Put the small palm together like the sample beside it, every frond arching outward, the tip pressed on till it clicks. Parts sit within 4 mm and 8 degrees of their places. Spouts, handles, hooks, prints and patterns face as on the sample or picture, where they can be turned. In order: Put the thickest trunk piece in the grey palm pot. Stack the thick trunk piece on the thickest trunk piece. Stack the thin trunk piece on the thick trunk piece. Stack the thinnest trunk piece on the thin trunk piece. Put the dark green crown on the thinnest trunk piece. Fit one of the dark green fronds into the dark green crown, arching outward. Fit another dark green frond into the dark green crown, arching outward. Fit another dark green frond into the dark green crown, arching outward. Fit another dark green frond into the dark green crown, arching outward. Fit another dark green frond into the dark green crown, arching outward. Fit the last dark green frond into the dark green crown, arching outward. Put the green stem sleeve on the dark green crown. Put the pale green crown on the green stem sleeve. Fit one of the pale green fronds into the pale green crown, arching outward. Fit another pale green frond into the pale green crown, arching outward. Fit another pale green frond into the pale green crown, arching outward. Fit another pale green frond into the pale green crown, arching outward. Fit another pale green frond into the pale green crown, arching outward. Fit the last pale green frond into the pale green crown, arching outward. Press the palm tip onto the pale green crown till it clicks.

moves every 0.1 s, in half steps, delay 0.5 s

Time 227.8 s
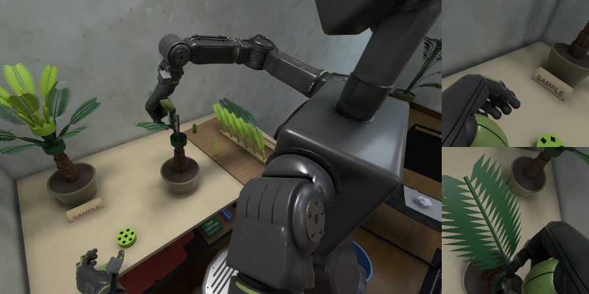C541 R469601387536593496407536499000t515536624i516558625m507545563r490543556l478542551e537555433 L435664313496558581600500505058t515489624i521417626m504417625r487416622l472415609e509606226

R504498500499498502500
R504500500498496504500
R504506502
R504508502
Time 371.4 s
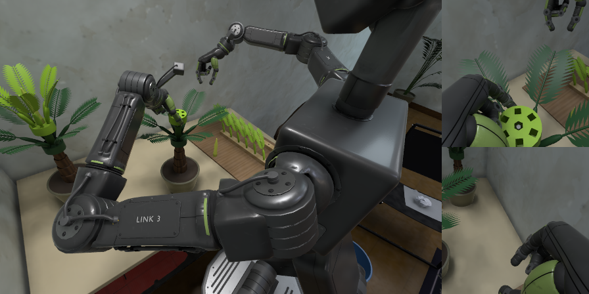C541 R494596464497592461400501509016t515526624i516569625m507544574r490540566l479539560e591554457 L474599398546587521541500409036t515487624i515419625m507455563r490457556l478458551e453590297

hold
hold
L501504498
Re497512501
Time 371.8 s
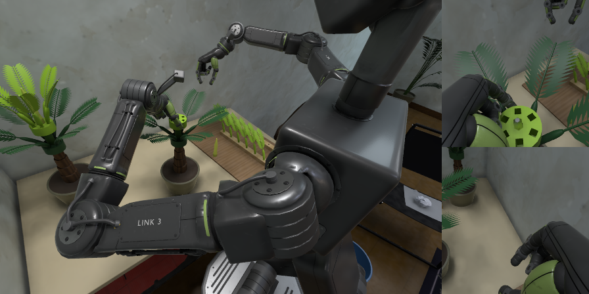C541 R494596464497592461400501509016t515526624i516569625m507544574r490540566l479539560e591554457 L474604398546587521541500409036t516487624i515419625m507455563r490457556l478458551e454593296

Re499528502
Re497538503
Re495540502
R499496497e496536500
Re494534499
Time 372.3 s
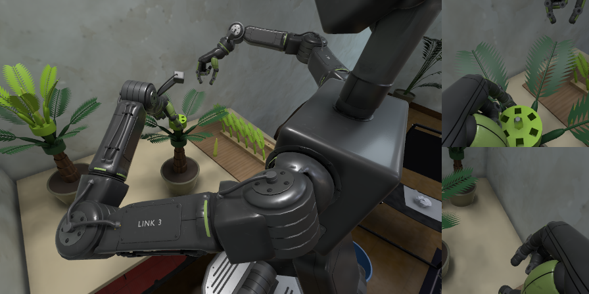C541 R494596464497592461400501509016t515526624i516569625m507544574r490540566l479539560e591554457 L474604398546587521541501409036t516487624i515419625m507455563r490457556l478458551e454593295

Re490538498 L502502496e501504503
Re486548498 Le501502503
R501500498500500500500e486544496
Re487538494
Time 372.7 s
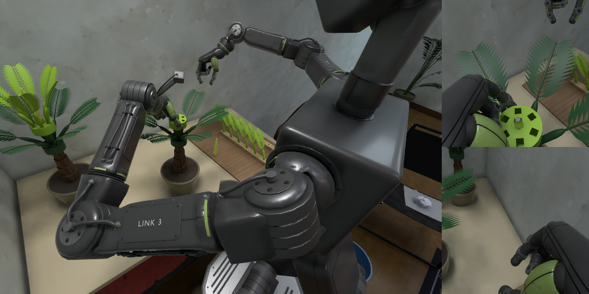C541 R494596464497592461400501510016t515526624i516569625m507544574r490540566l479539560e591561458 L474604398546587521541501409036t516487624i515419625m507455563r490457556l478458551e454593295

Re483540493
Re482538492
Re478540490
Re474538489
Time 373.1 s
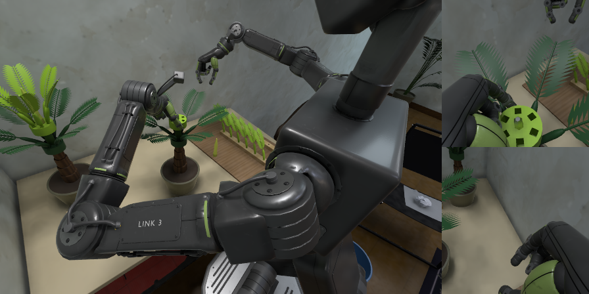C541 R494596464497592460400501510016t515526624i516569625m507544574r490540566l479539560e589569457 L474604398546587521541501409036t516487624i515419625m507455563r490457556l478458551e454594295

Re471538487
Re470538485
Re468536484
hold
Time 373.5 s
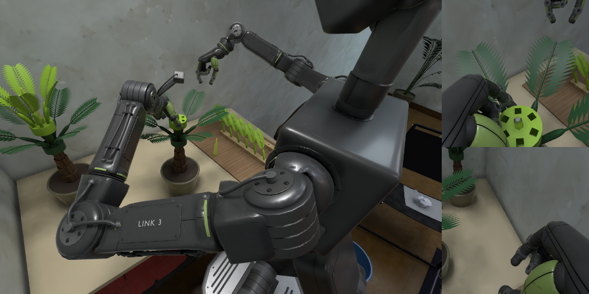C541 R494596464497592461400501510016t515526624i516569625m507544574r490540566l479539560e586577456 L474604398546587521541501409036t516487624i515419625m507455563r490457556l478458551e454593295

hold
R501496498502500501500
hold
hold
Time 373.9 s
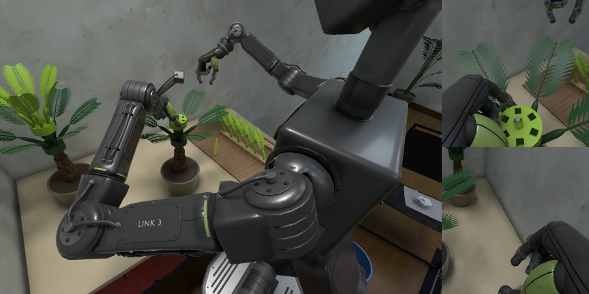C541 R494596464497592460400501510016t515526624i516569625m507544574r490540566l479539560e580586453 L474604398546587521541501409036t516487624i515419625m507455563r490457556l478458551e454593295

L501498498500500500500
hold
hold
hold
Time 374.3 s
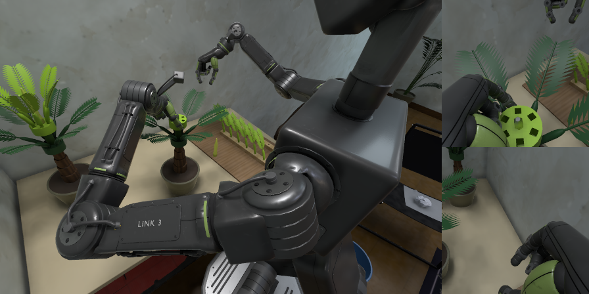C541 R494596464497592461400501510016t515526624i516569625m507544574r490540566l479539560e578588452 L474604398546587521541501409036t516487624i515419625m507455563r490457556l478458551e454594295

Lt499485498
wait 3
R515506491t500502500 L502500496t500486499i501513499
R531516485498502499500t500503500i500499500r500500499 L502502496t500494500i501506500
R548528484496504498500t500507499i500495499m500500497r500500497l500500498 L502502496t500501500i500499500
R564540488495508496500t500501500i500501500m499500500r499500500l501500500 L500500496t500503500i500498500
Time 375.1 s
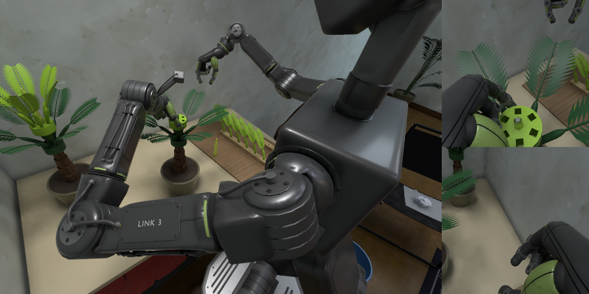C541 R494596464496592461400500510016t515526624i516569625m507544574r490540566l479539560e579588452 L474604398546587521541500409036t516488624i515419625m507455563r490457556l478458551e454593295

R575554504492514492500t500504499i500496500m500500499r500500499l500500499 L496490494t500504500i500497500
R582564522489520491500t500499500i500502501m500500502r500500501l500500501 L490478493i500498500
R583566536487524490500t500504499i500497499m500500499r500500499l500500499 L486468492
R584566543485526489500t500497501i500502501m500500501r500500501l500500501 L484466491m500501503r500502502l500501502
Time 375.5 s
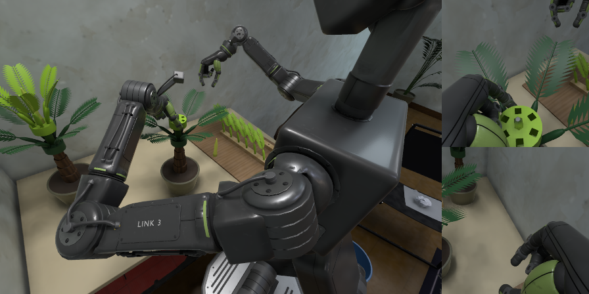C541 R498599462496592460401501511013t515528624i516568625m507544574r490540566l479539560e582590452 L474604398546586521541501409036t516488624i516419625m507455563r490457556l478458551e454594295

R586564544484526491500i500500501 L485468489t499500500m500500506r500501504l500501503
R586562542484524491500t500496501i499500501 L485468489t499499500i499500500m500500506r500502507l501502506
R591560537484524491500 L484468487m500500506l500501503
R595558528485526494500 L481468483m500501505r500501503l501502504
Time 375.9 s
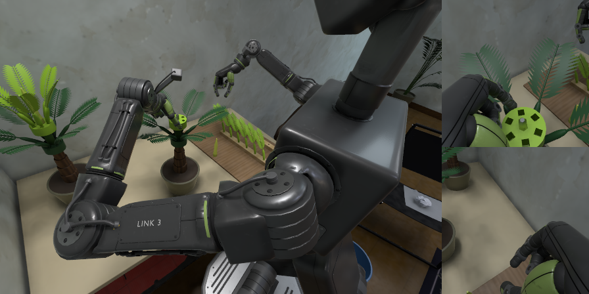C541 R515612465496589455403507523009t515531624i516567625m506543573r490540565l479539559e600596451 L472601397546587521541500409042t516492624i516416625m507455563r490457556l478458551e454593295

R598554514485526494500 L472462468m500501504r500500502l501501503
R600552500483524493500 L465456454m500501503r500500502l501501503
R589546482485522495500e562500462 L459460443
R574540469486520496500e551534448 L458468436r500500502l500500501
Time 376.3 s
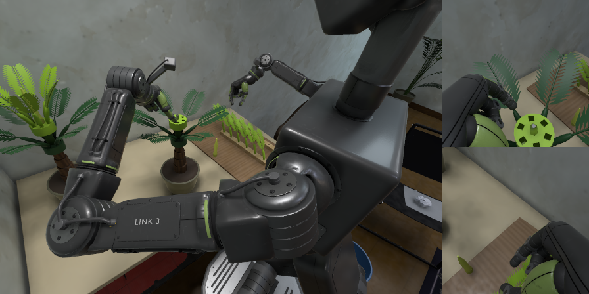C541 R534626474492583445410518539012t515528624i515567626m506543574r490540566l478539560e617596447 L469594395545587521541500409042t515492624i515415625m507455569r490459561l478460555e452589295

R569542456486518496500e549544438 L455478428
R567546435484520497500e554540425 L450490413
R559550419484522497500 L451510402
R539554410486522498500 L460538402r500501501
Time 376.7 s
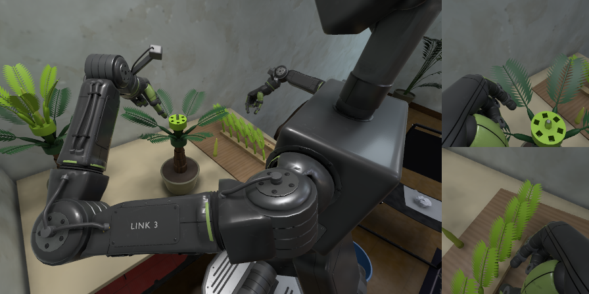C541 R552637477486578439419526552012t515528624i515566626m506543574r490540566l478539560e633592442 L464587390545587521541500409041t515491624i515415625m507456573r490459564l479461558e451585291

R518554414487516499500 L474562410
R500552424492510499500 L485580424
R491542441 L496592435
R491530461 L504600445e545502421
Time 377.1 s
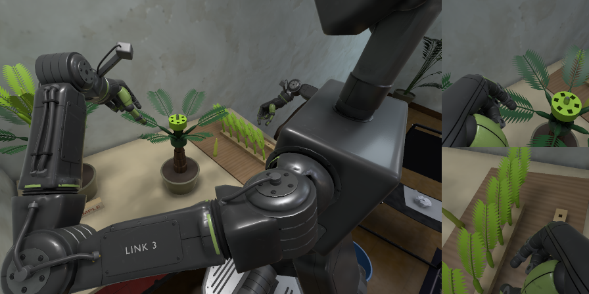C541 R569648466475570433430535562012t515528624i515566626m506543574r490540566l478539560e645600428 L452583371545587521541500409040t515491624i515415625m507457574r490459566l479461559e451583278

R492518477 L512602453e540490432
R496508489 L518602458e537492444
L520596463500498500500
L518584469
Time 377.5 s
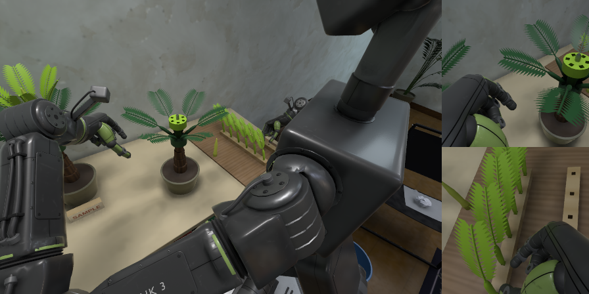C541 R572659448468565431437540567012t515528624i515566626m506543574r490540566l478539560e653606411 L447598353546587521541500409040t515491624i515415625m507457574r490460566l479461559e459586258

L514566473
L508544482
L505526489
L502512494
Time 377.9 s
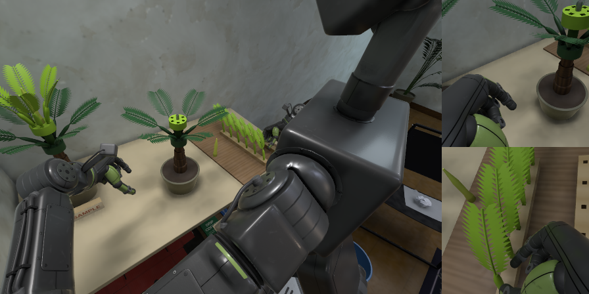C541 R571663444468565431437540567012t515528624i515566626m506543574r490540566l478539560e653608408 L450621343546586521541500409040t515491624i515415625m507457574r490460566l479461559e468585243

hold
hold
hold
hold
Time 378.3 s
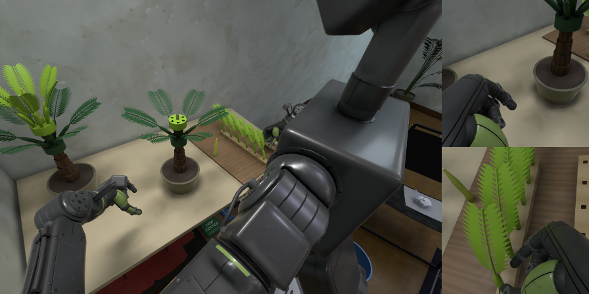C541 R571663444469565431437540567012t515528624i515566626m506543574r490540566l478539560e653608408 L453633338546586521542501409040t515491624i515415625m507457574r490460566l479461559e472584238

R500500500 L499498502
L500498504
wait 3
R499506493
R496514483
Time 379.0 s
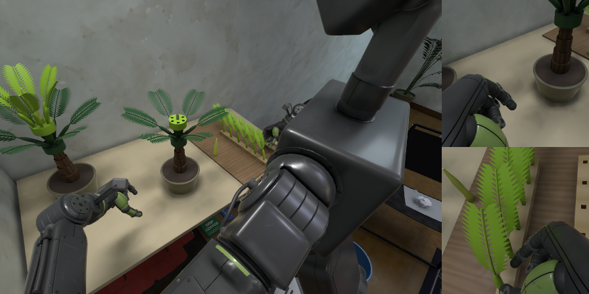C541 R571663444469565431437540566012t515528624i515566626m506543574r490540566l478539560e653608408 L453634337546587521541500409040t515491624i515415625m507457574r490460566l479461559e472584237

R494518478500502500500
R492520477
R493516482
R494512484
R497506492
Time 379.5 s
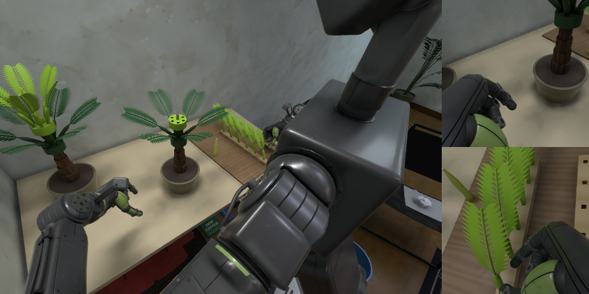C541 R571664444469565431437540567012t515528624i515566626m506543574r490540566l478539560e653608407 L453634338546586521541500409040t515491624i515415625m507457574r490460566l479461559e472585238

hold
hold
Rt500506500i501494500
hold
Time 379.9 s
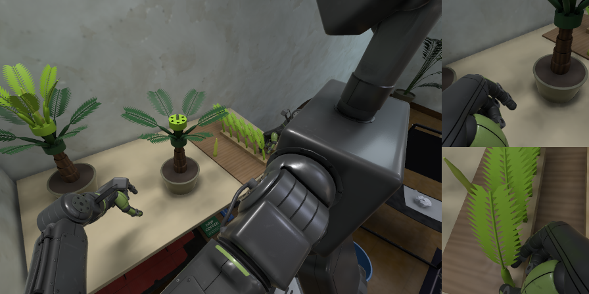C541 R569668439468565431437540567012t515528624i515566626m506543574r490540566l478539560e653610404 L453634338546586521541500409040t515491624i515415625m507457574r490460566l479461559e472585238

Ri501494500
Rt500505500i501494500
Rt500504500i500494500
Rt500504500i500494500
Rt500503498i500496498l501500499
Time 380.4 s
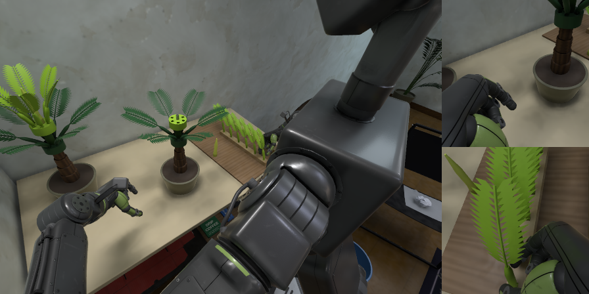C541 R569669438468565431437540567012t515528624i515566626m506543574r490540566l478539560e653611404 L453634338546586521542500409040t515491624i515415625m507457574r490460566l479461559e472585238

Rt500508497i501492497m500500498r500500498l501501498
Rt501513495i502489495m500500497r500500497l501500497
Rt501512496
Ri502489496m500500497r500500497l500500497
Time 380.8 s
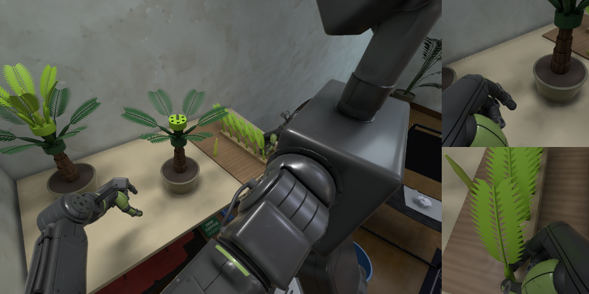C541 R569669438468565431437540567002t515534625i516559626m506543574r490540566l478539560e653611404 L453634338546586521542500409040t515491624i515415625m507457574r490460566l479461559e472585238

Rm500500497r500500497
Rm500500497l501501498
Rm500500497r500500497l501501498
hold
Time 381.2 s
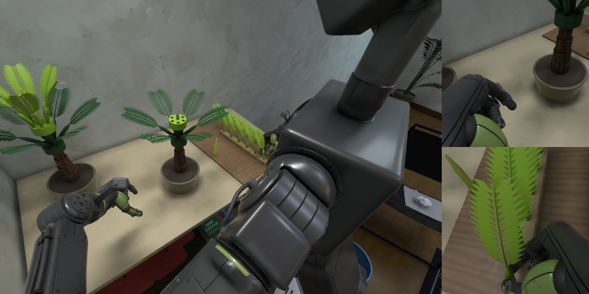C541 R569669438468565431437540567001t515535624i516557626m506544572r490540564l479539558e653611404 L453634338546586521542500409040t515491624i515415625m507457574r490460566l479461559e472585238

R498496499m500500497r500501497l500500498
R498486499
R500474500m500500497l500500498
R499466502
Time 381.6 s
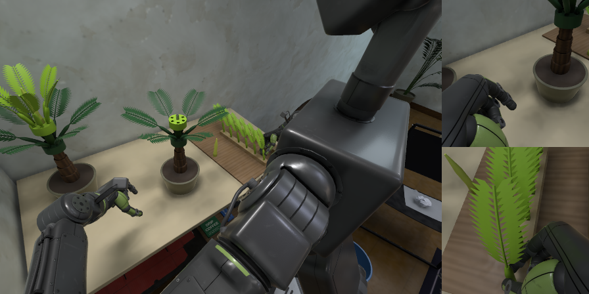C541 R569669438468565431437540567000t515535624i516557625m507544569r490540561l479540555e653611404 L453634338546586521541500409040t515491624i515415625m507457574r490460566l479461559e472585238

R496462500m500501498r499501499l500501499
R483452499500498500500
R470442498
R454424500500494500500m500500499r500501499l500501499
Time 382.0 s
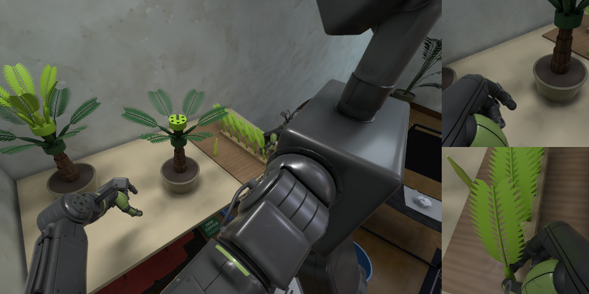C541 R569667438468565431437540567000t515535624i516557625m507544566r491541558l479540553e653610404 L453634338546586521541500409040t515491624i515415625m507457574r490460566l479461559e472585238

R442414499499492502500
R434406497499490502500
R431406494500490500500
R429406493500488500500e463452586
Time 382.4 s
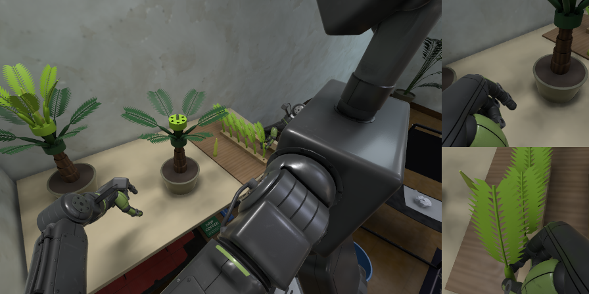C541 R566658438468565431437540567001t515535624i516557625m507545563r490541557l479541552e655608406 L453634338546587521541500409040t515491624i515415625m507457574r490460566l479461559e472585238

R430408491499488502500e458440586
R441424490499492502500
R454440491499494502500
R460448491499494502500e470432548
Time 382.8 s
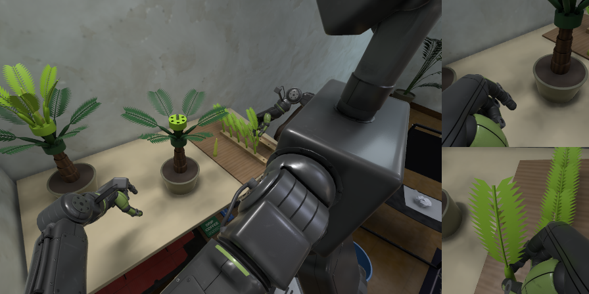C541 R553639437472565430433539563001t515535624i516557625m507545563r490542556l478542551e651603417 L453634338546587521542500409040t515491624i515415625m507457574r490460566l479461559e472585238

R464450493500494500500e469444541 L501498498
R466454494502494501500e460500526
R462454492501494503500e449548517
R461454490499494502500e436560516
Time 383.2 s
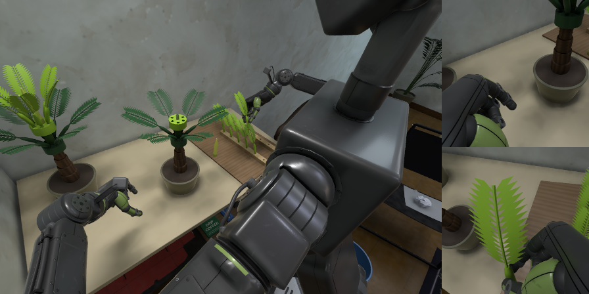C541 R539621435478565428428539557001t515535624i516557625m507545563r490542556l478542551e642591435 L453634338546586521541500409040t515491624i515415625m507457574r490460566l479461559e472585238

R457450488501494503500e427546518
R444440482501492503500
R432426477502490501500
R422422473502490501500
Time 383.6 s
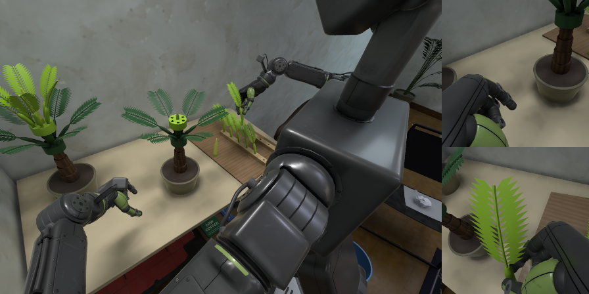C541 R531611434481566427425539554001t515535624i516557625m507545563r490542556l478542551e635583444 L453634338546587521541500409040t515491624i515415625m507457574r490460566l479461559e472585238

R418422469501490503500
R414426463501488503500
R410434457501488503500
R406448450501490503500
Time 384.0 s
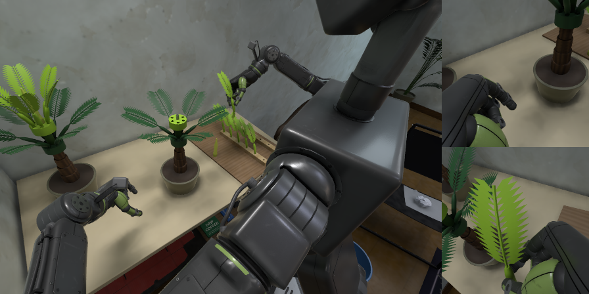C541 R520599431484565426422538550001t515535624i516557625m507545563r490542556l478542551e618593448 L453634338546587521541500409040t515491624i515415625m507457574r490460566l479461559e472585238

R404460445501490503500 L503498499
R405480442499490502500
R410500441499492502500
R424518450501494503500
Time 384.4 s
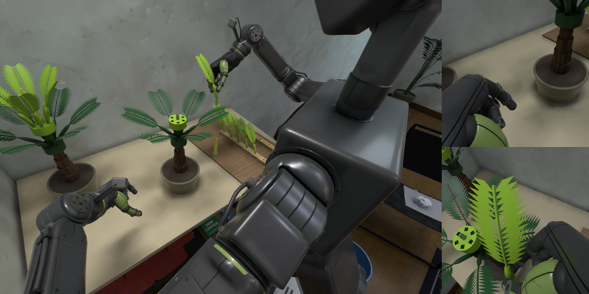C541 R501583423491566425418537543001t515535624i516557625m507545563r490542556l478542551e589592453 L453635338546586521541500409040t515491624i515415625m507457574r490460566l479461559e472584238

R441526459501496503500
R462526473
R479520484499500502500
R492510492
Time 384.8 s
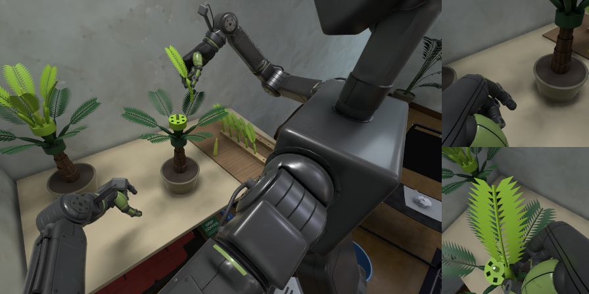C541 R480577411497565425414537536001t515535624i516557625m507545563r490542556l478542551e564586449 L453635338546586521541500409040t515491624i515415625m507457574r490460566l479461559e472584238

Rt502511497r500501499
hold
hold
hold
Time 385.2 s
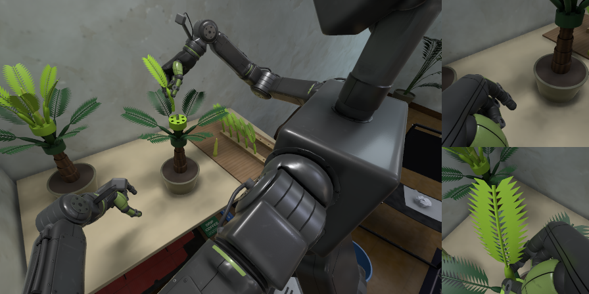C541 R467582403499566425413536533001t515535624i516557625m507545563r490542556l478542551e552586442 L453635337546586521541500409040t515491624i515415625m507457574r490460566l479461559e472584237

hold
R506496502
hold
hold
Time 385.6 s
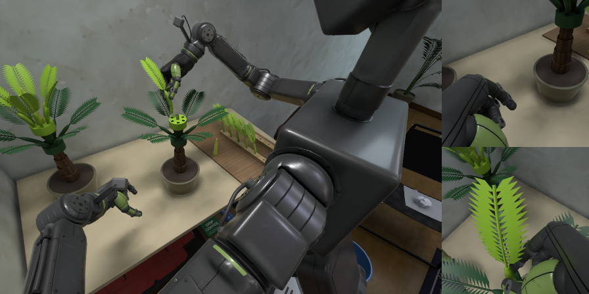C541 R467583402499566425413536533001t515535624i516557625m507545563r490543556l478542551e551587442 L453635338546586521541500409040t515491624i515415625m507457574r490460566l479461559e472584237

hold
R503500499500498500500t502513496i502486495
R501502498500496500500t502514496
R501504498499494502500
R501506498499492502500
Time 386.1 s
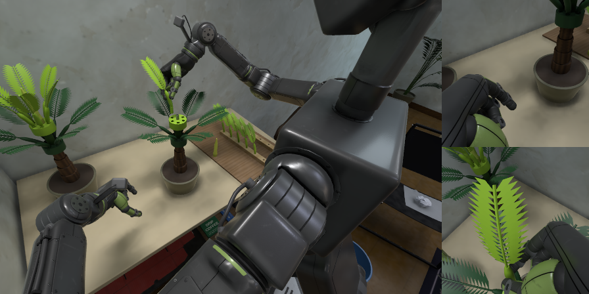C541 R467583403498566425413536533001t515535624i516557625m507545563r490543555l478542551e552587442 L453635338546586521542500409040t515491624i515415625m507457574r490460566l479461559e472584237

R503506499
R504504500
R504502502
hold
hold
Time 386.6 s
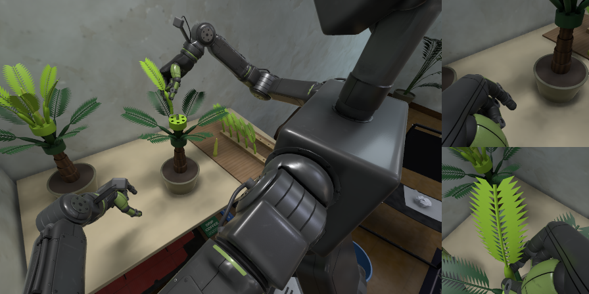C541 R467584402500566425412536531000t516535624i516557626m507545563r490543555l478542551e551587441 L453635338546586521541500409040t515491624i515415625m507457574r490460566l479461559e472584238

hold
R504500500499498502500
R504502500
R504504500499498502500
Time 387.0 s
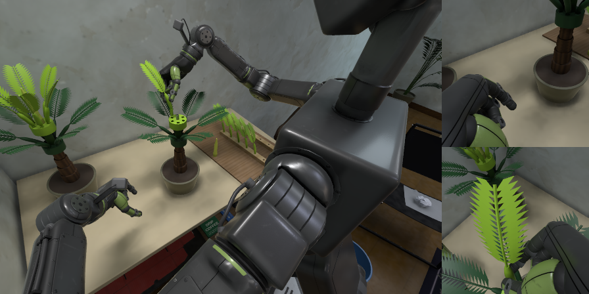C541 R466585402502566425411536529000t516536624i516557626m507545563r490543555l478542551e551588441 L453635338546586521541500409040t515491624i515415625m507457574r490460566l479461559e472584238

R504508502
R502508501501500498500
R502508501500500496500
R502506501
R503506499499500497500
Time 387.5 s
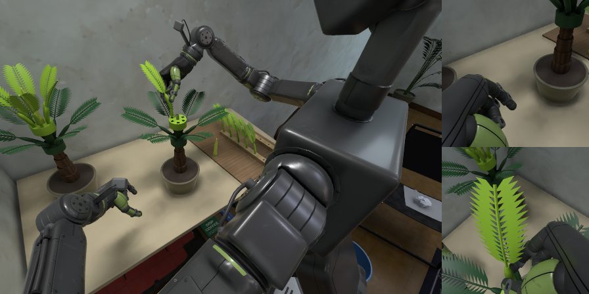C541 R467586402502565424411535528000t516536624i516557626m507545563r490543555l478542551e551588441 L453635338546586521541500409040t515491624i515415625m507457574r490460566l479461559e472584238

hold
hold
R504500502
Rt500514495
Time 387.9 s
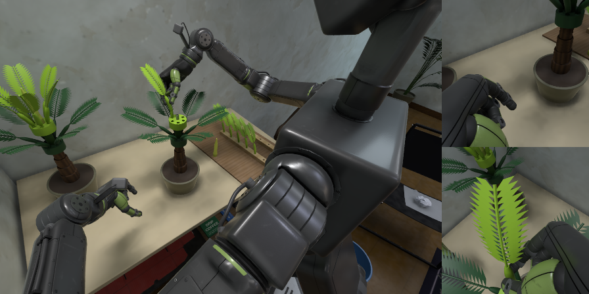C541 R467588402503565424411536528000t516536624i516557626m507545563r490543555l478542551e551589441 L453635338546586521541500409040t515491624i515415625m507457574r490460566l479461559e472584237

Rt500516494i503483493
R504506500500498500500t500517494i503482493
R504512500498498499500t501518493i503481492
R503516499
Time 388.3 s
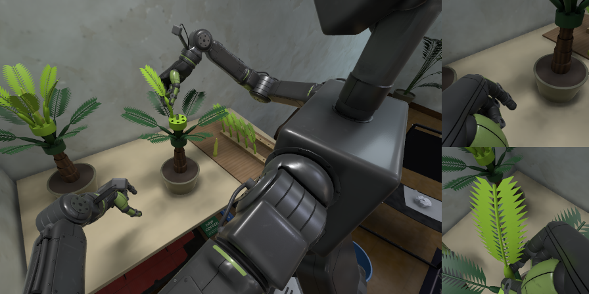C541 R466589402504565424411538527000t516535624i516557626m507545563r490543555l478542551e551589441 L453635337546586521542500409040t515491624i515415625m507457574r490460566l479461559e472584237

R503516499
R504516500
R504516500
R504514500
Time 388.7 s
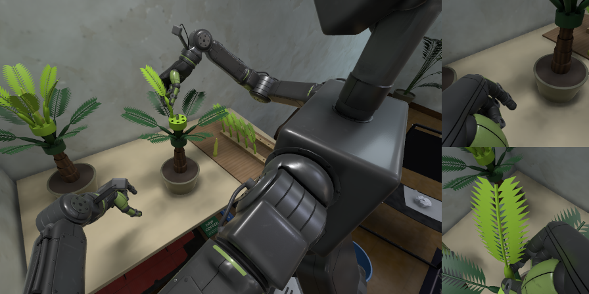C541 R466589402504565424411538527000t516536624i516557625m507545563r490543555l478542551e551589440 L453635338546586521541500409040t515491624i515415625m507457574r490460566l479461559e472584238

R504510500
R504506500
hold
R506500501500506500500
